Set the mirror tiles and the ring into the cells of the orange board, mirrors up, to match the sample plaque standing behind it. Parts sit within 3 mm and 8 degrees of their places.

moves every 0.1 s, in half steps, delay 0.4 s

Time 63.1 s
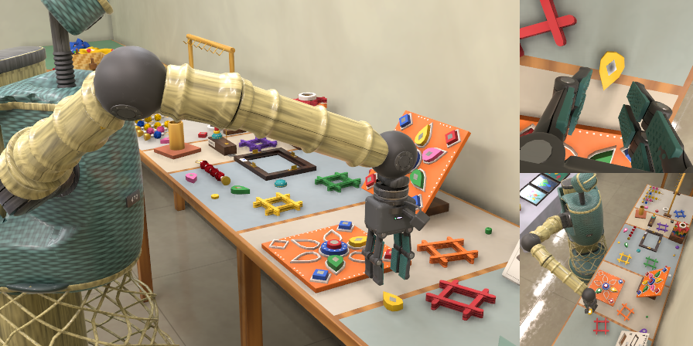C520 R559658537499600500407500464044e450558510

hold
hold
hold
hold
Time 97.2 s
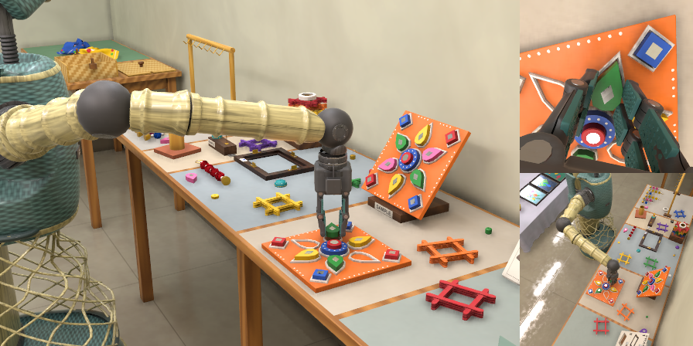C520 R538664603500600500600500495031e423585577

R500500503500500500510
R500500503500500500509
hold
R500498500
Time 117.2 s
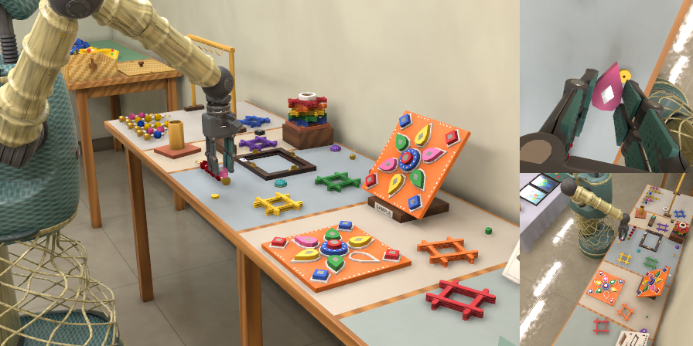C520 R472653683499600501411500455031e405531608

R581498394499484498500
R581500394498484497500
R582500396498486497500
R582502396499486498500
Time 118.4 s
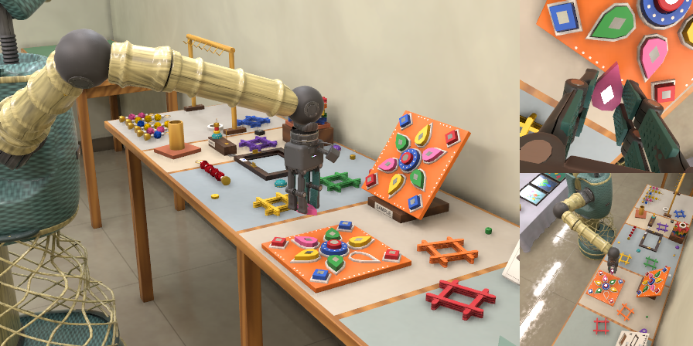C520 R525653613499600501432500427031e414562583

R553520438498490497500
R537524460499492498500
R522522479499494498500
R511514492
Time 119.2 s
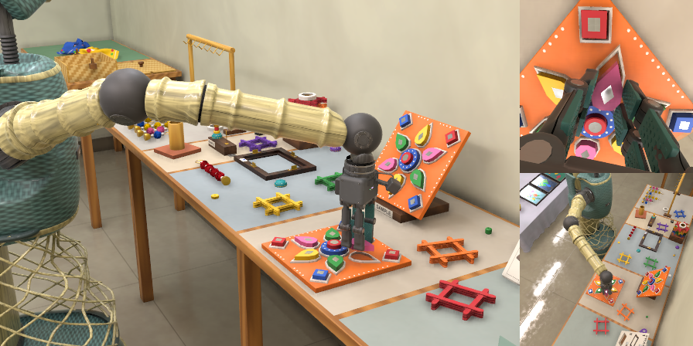C520 R550660580499600501445500416031e432582589

hold
hold
R500496503
hold
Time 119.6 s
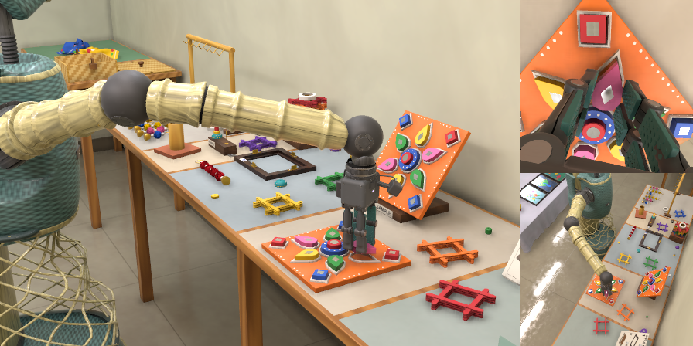C520 R550661579500600500445500416031e432582589

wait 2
R497510500
R497522500
R499524498
R500516500
R498506501
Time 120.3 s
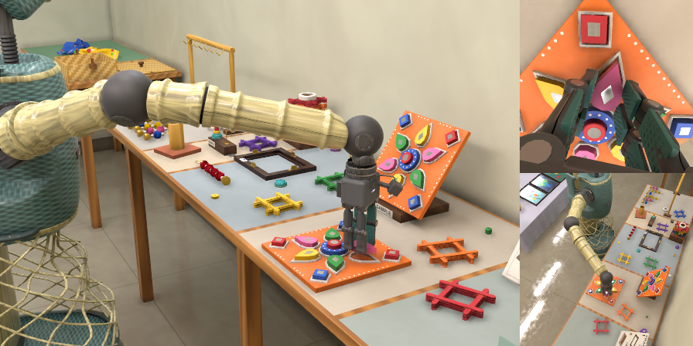C520 R550661580500600500445500416031e432582589

hold
hold
R498500501498500501510
R498500501498500501509
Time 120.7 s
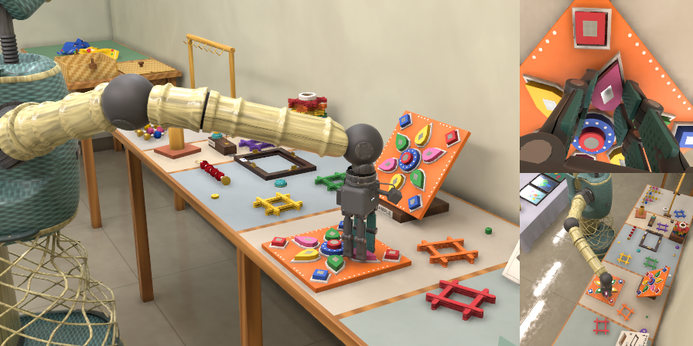C520 R550666579500600500445500416031e433584588

hold
hold
R500486503
R500468503
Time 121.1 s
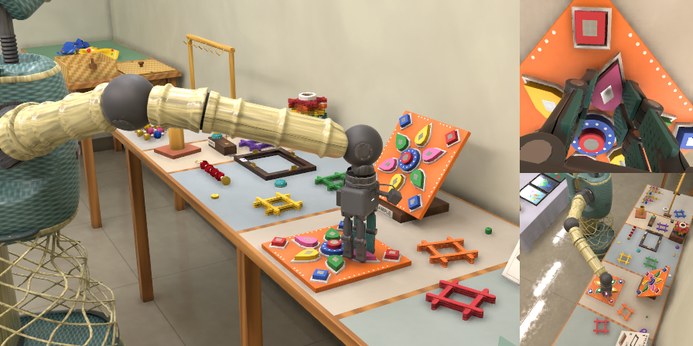C520 R550666579500600500445500416034e433584588

R500452503
R498444501
R498454501e496478508
R500478500
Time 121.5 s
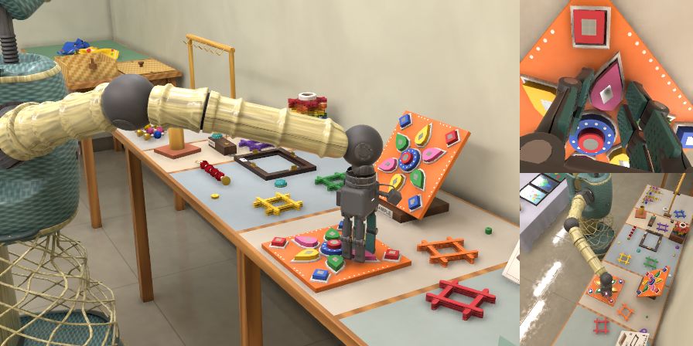C520 R550665579500600500445500416040e433584589

hold
hold
hold
R500474503500500500540
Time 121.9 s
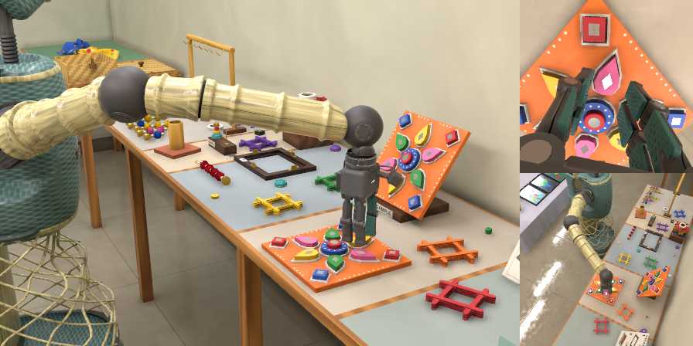C520 R550655579500600500445500416040e432580590

R500450503500500500540
R500426503499500498540
R500412503499500498540
R500412503500500500532
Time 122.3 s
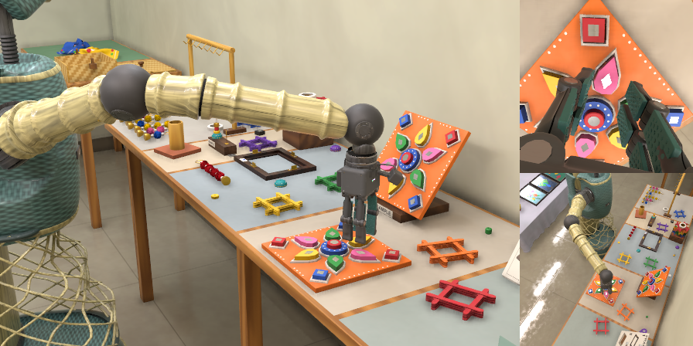C520 R550655579500600500445500416040e432579590

R500422503
R500442500
R500460500
R500480500
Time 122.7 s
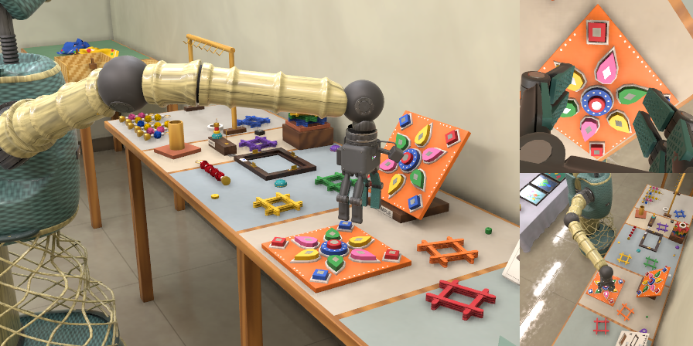C520 R550640579501600500445500416080e431575592

hold
R498500501
hold
hold
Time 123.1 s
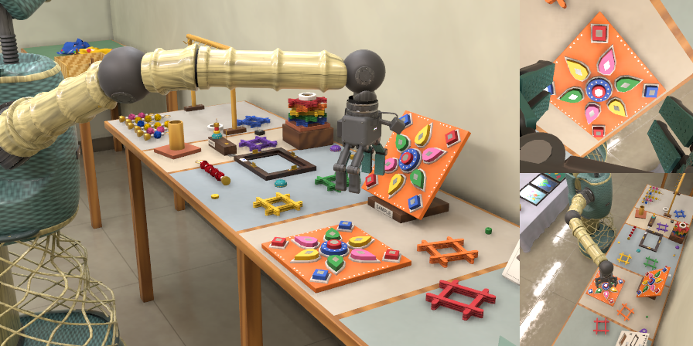C520 R550627579500600500445500416112e431571594

hold
hold
hold
hold
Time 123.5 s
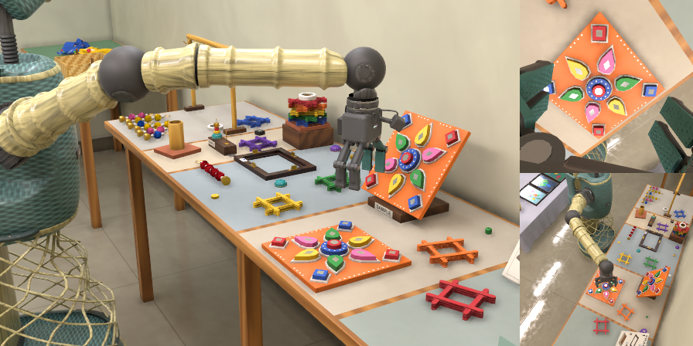C520 R550626579500600500445500416112e431571595

hold
hold
hold
hold
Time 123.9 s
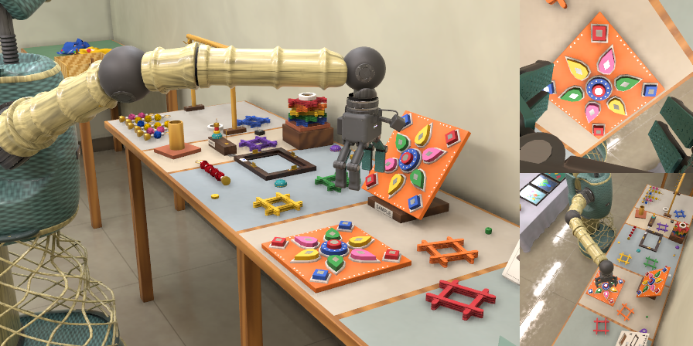C520 R550626579500600500445500416112e431571595

hold
hold
hold
hold
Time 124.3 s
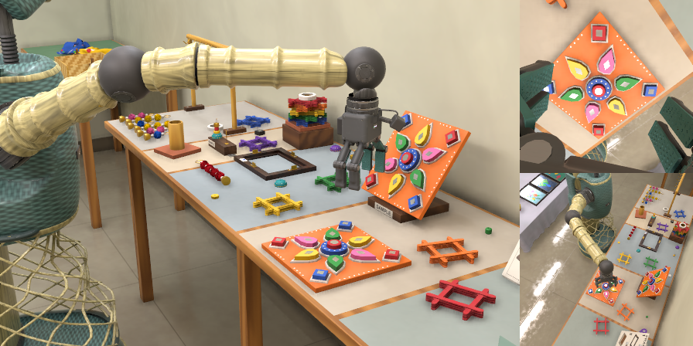C520 R550626579500600500445500416112e431571595

done
